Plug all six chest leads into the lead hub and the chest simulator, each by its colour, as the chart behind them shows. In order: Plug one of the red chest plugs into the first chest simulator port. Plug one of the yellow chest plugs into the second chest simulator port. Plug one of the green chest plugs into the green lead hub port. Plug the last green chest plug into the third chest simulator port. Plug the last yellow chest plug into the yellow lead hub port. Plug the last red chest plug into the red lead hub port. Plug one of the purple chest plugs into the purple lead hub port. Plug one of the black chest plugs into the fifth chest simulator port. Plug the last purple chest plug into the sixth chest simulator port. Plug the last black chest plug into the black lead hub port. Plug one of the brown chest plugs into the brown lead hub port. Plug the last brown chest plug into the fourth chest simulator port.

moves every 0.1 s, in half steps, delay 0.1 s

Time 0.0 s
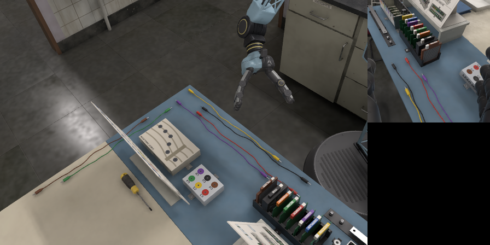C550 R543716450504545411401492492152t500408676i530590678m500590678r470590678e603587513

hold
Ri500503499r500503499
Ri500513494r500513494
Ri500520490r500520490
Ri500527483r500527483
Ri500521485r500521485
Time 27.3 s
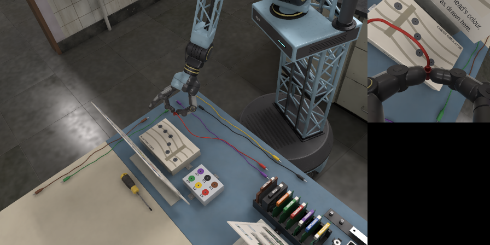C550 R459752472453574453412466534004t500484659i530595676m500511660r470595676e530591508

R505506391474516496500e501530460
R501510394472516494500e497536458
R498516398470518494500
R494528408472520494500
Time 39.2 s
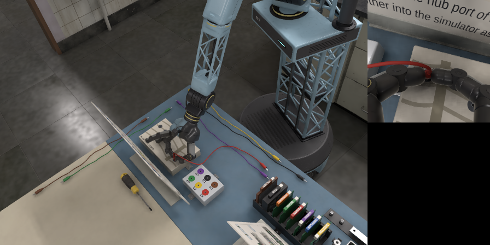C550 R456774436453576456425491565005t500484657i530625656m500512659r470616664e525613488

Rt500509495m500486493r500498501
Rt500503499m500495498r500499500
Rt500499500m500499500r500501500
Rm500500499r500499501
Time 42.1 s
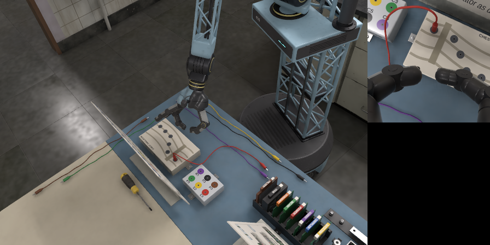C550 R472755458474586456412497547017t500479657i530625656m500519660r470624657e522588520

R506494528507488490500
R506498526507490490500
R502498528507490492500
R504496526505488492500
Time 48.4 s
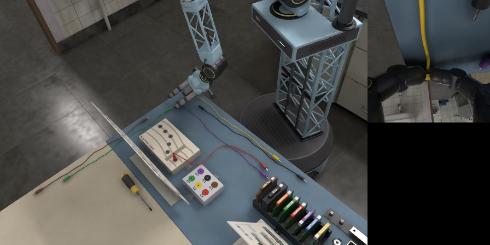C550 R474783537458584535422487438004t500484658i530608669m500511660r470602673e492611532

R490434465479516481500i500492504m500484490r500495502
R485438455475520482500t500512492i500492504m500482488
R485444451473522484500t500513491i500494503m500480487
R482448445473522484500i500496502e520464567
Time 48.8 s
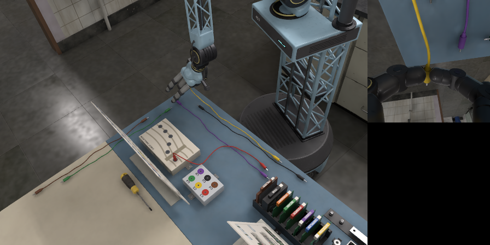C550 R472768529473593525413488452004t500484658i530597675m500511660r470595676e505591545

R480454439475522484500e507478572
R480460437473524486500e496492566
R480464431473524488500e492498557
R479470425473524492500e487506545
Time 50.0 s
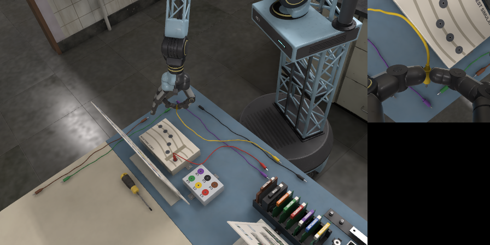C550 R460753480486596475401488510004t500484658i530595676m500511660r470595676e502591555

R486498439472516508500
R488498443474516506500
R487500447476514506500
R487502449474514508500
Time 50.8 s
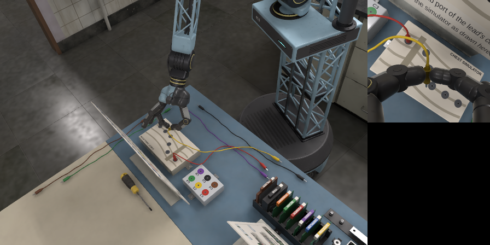C550 R454753456470580448407489535004t500484658i530595676m500511660r470595676e509593530

R481530461469514510500m500481488
R486540469470514508500
R487542481474512506500
R489538491480508505500
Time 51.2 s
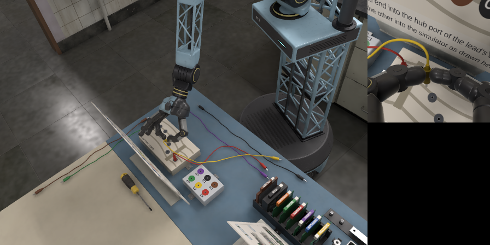C550 R449760446459563434413494548004t500484658i530595676m500511660r470595676e502608518

R494524498488504503500
R500510500494502502500
Rt500511492i500499500m500485491r500499501
R502500500t500507495i500498501m500491495r500498501
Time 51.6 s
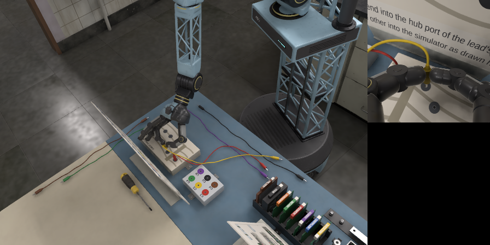C550 R448764445456557431414496551004t500484658i530595676m500511660r470595676e499612517

Rm500492496
Ri500500501r500499500
Rt500506496i500501500m500491495r500501500
hold
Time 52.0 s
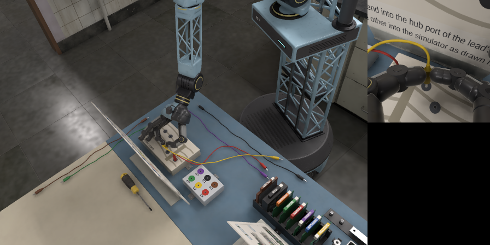C550 R448764445456557431414495551004t500484657i530593677m500512661r470593677e499612517

Ri500507496r500506497
Ri500513493r500513493
R500500500i500512493
Ri500512493r500512493
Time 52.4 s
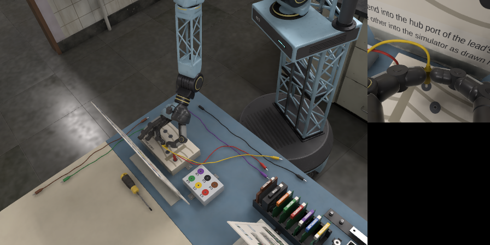C550 R448764445456557431414495551004t500484657i530600674m500512661r470599674e499612517

Ri500512492r500512492
Ri500512492r500512492
Ri500511491r500511491
Ri500510491r500511491
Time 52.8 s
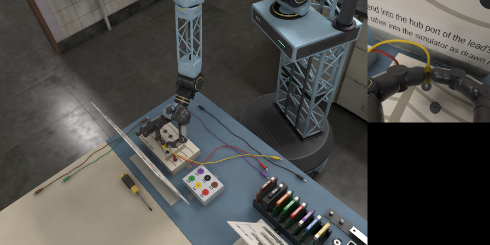C550 R448764445456557431414495551004t500484657i530616664m500512661r470615665e499613517

Ri500508493
hold
hold
R502504502490500505500
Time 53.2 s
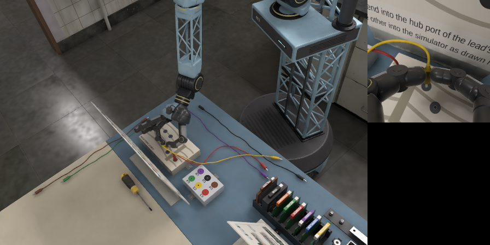C550 R448764445456557431414495551004t500484657i530627655m500512661r470626656e499613517

R502508504483498511500
R502512506479498515500
R504510506477498515500
R504508506479500513500
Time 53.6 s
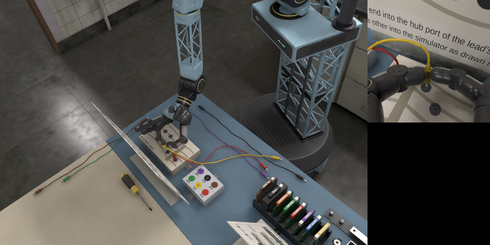C550 R448765446453547425414495551004t500484657i530627655m500512661r470626656e494619517

R502506504483500511500
R502506502
R502508500
R500508500
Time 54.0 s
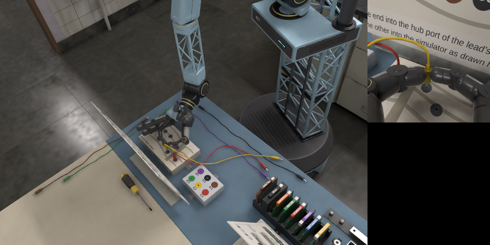C550 R449766446450535421414494551004t500484657i530627655m500512661r470626656e489628517

R500510500
R500512502
R500512502
R500512500
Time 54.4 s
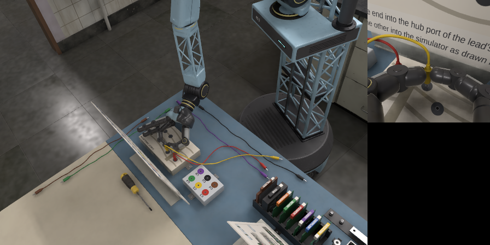C550 R449768446450534420414494551004t500484657i530627655m500512661r470626656e488629517

R500512500
R500506500
hold
hold
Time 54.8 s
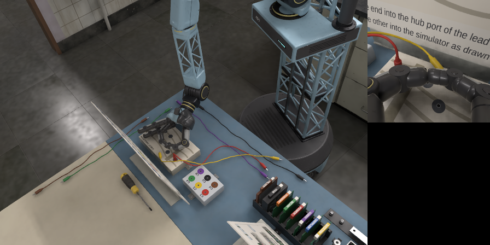C550 R449771446450534420414494551000t500487655i530627655m500507658r470626656e487631516

hold
hold
hold
hold
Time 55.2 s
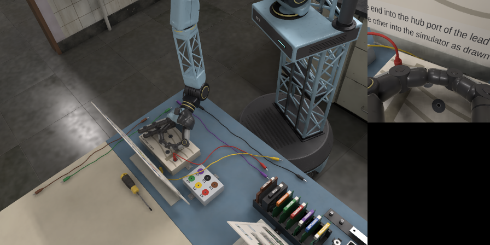C550 R449770446450534420414494551000t500488655i530627655m500507658r470626656e487631516

hold
hold
hold
hold
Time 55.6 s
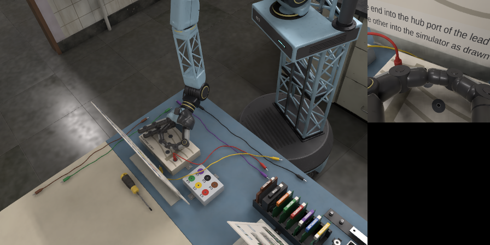C550 R449770446450534420414494551000t500488655i530627655m500507658r470626656e487631516

hold
R500502500
R500504500
hold
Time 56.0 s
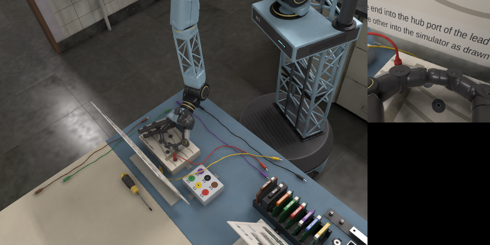C550 R449771446450534421414494551000t500488655i530627655m500507658r470626656e487632516

hold
hold
Rt500496503i500498502m500508502r500498502
Rt500492503m500511502
Rt500491503m500511502
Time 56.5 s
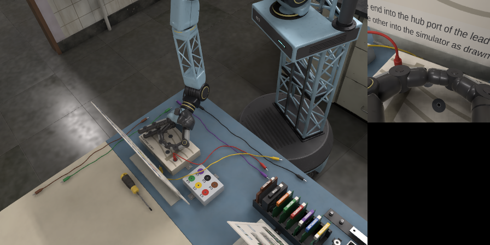C550 R449771446450534421414494551000t500487656i530627655m500508659r470626656e487632516

Rt500494501r500498502
Rm500503500
hold
Rr500498502
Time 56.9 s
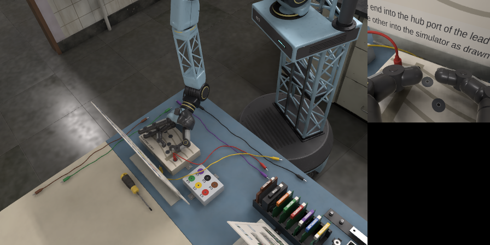C550 R449771447450534421414493551016t500479658i530625657m500519660r470625657e487632516

hold
R500500500504500498500r500498501
R498502498512500493500r500498501
R498502496519500489500r500497502
R498502496525502484500r500496503e539446485
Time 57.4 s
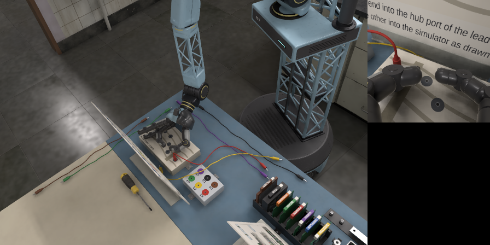C550 R448771446451542424414493551016t500479658i530625657m500519660r470621661e490627515

R498502496529502482500r500504495
R500502496531502482500r500506493
R498502498531504482500r500507492
R496500498529504482500r500507492
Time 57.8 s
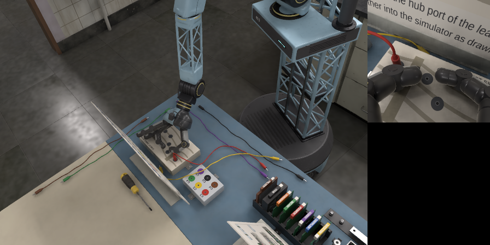C550 R448772446455561434414492551017t500479658i530625657m500519660r470620661e497619513

R498498496525504484500r500503497
R498498498521502489500
R500498498516502493500
Rr500503498
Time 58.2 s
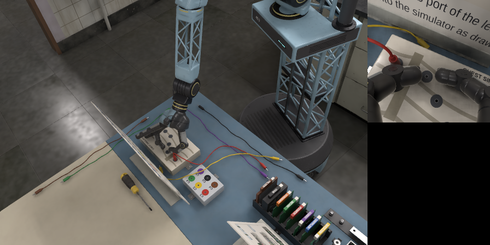C550 R448773446461575447414491551017t500479658i530625657m500519660r470619662e503612511

Rr500506495
Rr500505496
Rr500504497
R507488510502502498500
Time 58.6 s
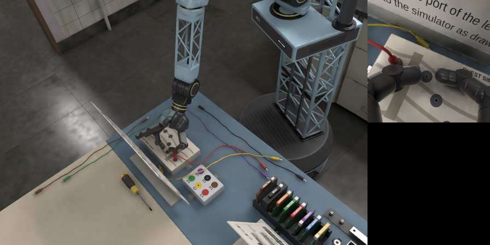C550 R448773446461576448415491551017t500479658i530625657m500519660r470623658e504611511

R520466527503506492500
R537444540505514488500
R551432547507520482500
R565438540509522477500
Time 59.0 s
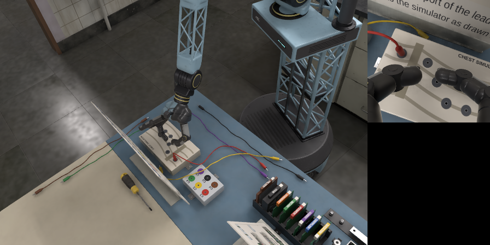C550 R453764452463580453418495557017t500479658i530625657m500519660r470624658e508604515

R572450529510524475500
R579466513510526473500
R582480499510526471500
R584494491510526471500
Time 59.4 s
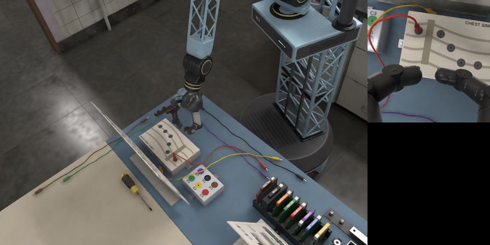C550 R469755457470589465431505572017t500479658i530625657m500519660r470624658e521589519

R583502485512526471500
R583506477512524471500
R583508475510524471500
R581512477510524471500e514506475
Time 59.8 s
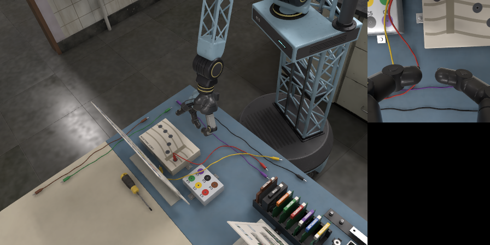C550 R487755454483596476447512584017t500479658i530625657m500519660r470624658e531586514

R579512477512524469500e507510478
R579510475512522469500
R581510475510522469500
R579510475512522471500
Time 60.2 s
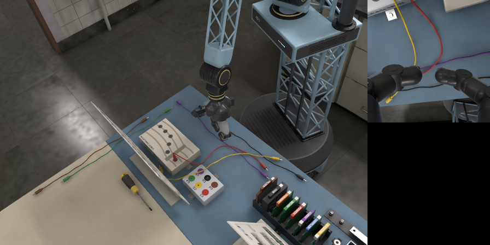C550 R505758449501599485466514593017t500479658i530625657m500519660r470624658e534588508

R575512477512522469500
R575512477512522469500
R573512479512522469500
R575514477512522469500
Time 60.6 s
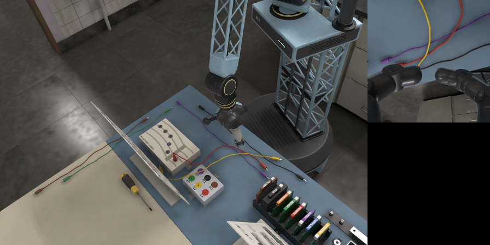C550 R524760444522597493488510599017t500479658i530625657m500519660r470624658e534593502

R575516477514522471500
R575522477514522471500
R577530477514524471500
R573540479512522471500e464556468
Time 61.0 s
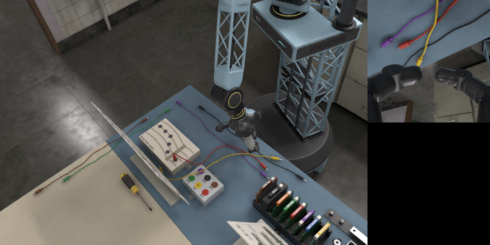C550 R541765440541591498507499600017t500479658i530625657m500519660r470624658e532600495

R567550480512520473500e460564466
R557552482511518477500
R545550487509514483500
R530538492505510490500
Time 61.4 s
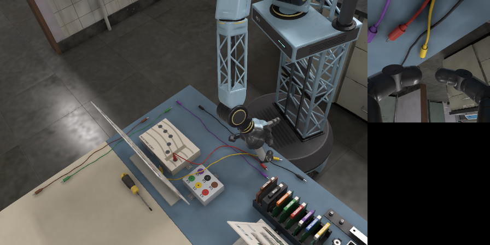C550 R553774436554584499518489598017t500479658i530625657m500519660r470624658e527610489

R512518497
hold
hold
hold
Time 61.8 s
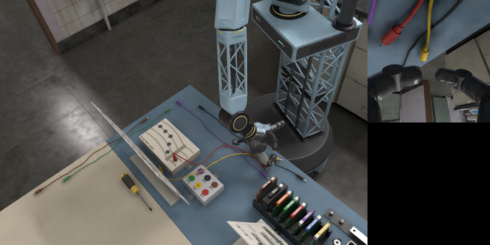C550 R555777436556583499521487597017t500479658i530625657m500519660r470624658e524615486

R498522498
R498540496500502500500
R498542496
R500528498
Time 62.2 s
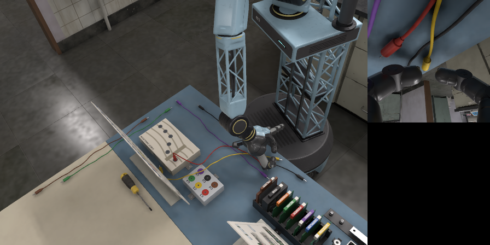C550 R555783435557582499521487597017t500479658i530625657m500519660r470624658e523619484

R500514500
hold
hold
hold
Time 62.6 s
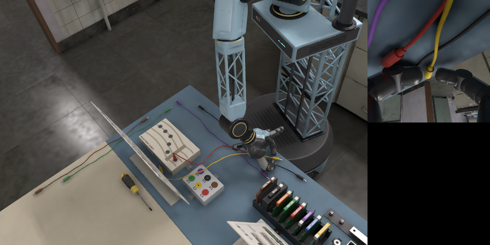C550 R555785435556583498521487597016t500480657i530625657m500519660r470624658e522622483

Rt500502501m500496500
Rt500504501m500495500
Rm500495500
Rt500503501m500495500
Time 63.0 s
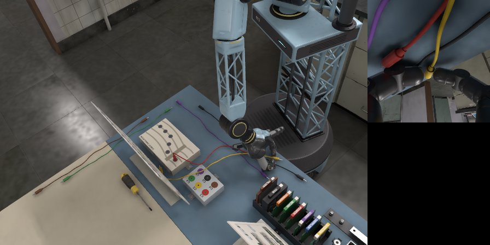C550 R555785435556583498522488597010t500482657i530625657m500515660r470624658e522622483

Rt500503501m500495500
Rt500503501m500495500
Rt500499500m500499499
Rt500504498i500498502m500491495r500499501
